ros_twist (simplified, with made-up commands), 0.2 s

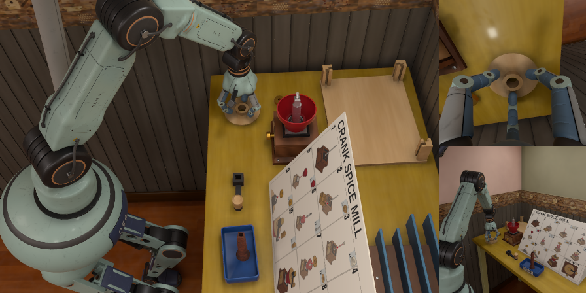R 339 327 829, -1 -1 -100, -79 61 0, 51, tips 0 -33 146, 29 17 147, -29 17 147. Base. Camera 484 -588 1925, -14 57 -81, 99 12 -8

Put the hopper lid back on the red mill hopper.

twist: {linear: {x: 0.000, y: 0.000, z: 0.000}, angular: {x: 0.00, y: 0.00, z: 0.00}}
gripper: {position: 0.042}
thumb: {thumb_x: 0.000, thumb_y: 0.025, thumb_z: 0.000}
index: {index_x: -0.022, index_y: -0.010, index_z: 0.000}
middle: {middle_x: 0.026, middle_y: -0.016, middle_z: 0.000}
cmd_vel: {linear: {x: 0.000, y: 0.000}, angular: {z: 0.00}}
